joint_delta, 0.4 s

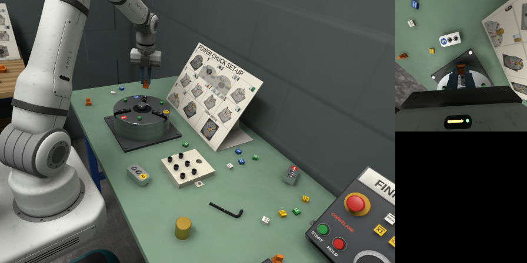R joints -35 27 97 0 56 -21, 505 311 1008, 0 1 -100, 82 -57 0, 14. Torso joints 493. Base. Camera 29 -556 1474, 55 60 -58, 79 -61 12

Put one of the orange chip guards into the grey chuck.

R503504506498490498486 B500500500
